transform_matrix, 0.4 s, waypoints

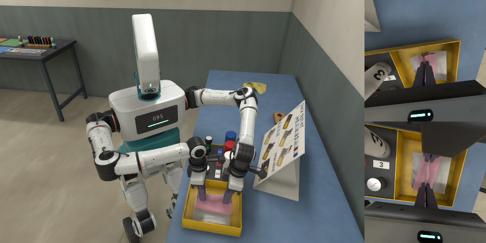R 468 39 65, 8 9 -99, 77 -64 0, 4. L 528 111 66, -10 -12 -99, 77 -64 0, 4. Base. Camera 1004 -342 888, -72 39 -57, 49 87 -1
right matrix: 0.639 0.766 0.076 0.468 0.760 -0.643 0.093 0.039 0.120 -0.001 -0.993 0.065; gripper: 0.004
left matrix: 0.635 0.766 -0.101 0.528 0.757 -0.643 -0.116 0.111 -0.154 -0.003 -0.988 0.066; gripper: 0.004
base: 0.000 0.000 0.000

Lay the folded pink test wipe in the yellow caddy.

right matrix: 0.640 0.765 0.076 0.476 0.760 -0.644 0.090 0.032 0.118 0.000 -0.993 0.057; gripper: 0.000
left matrix: 0.635 0.766 -0.101 0.536 0.757 -0.643 -0.116 0.104 -0.154 -0.002 -0.988 0.058; gripper: 0.001
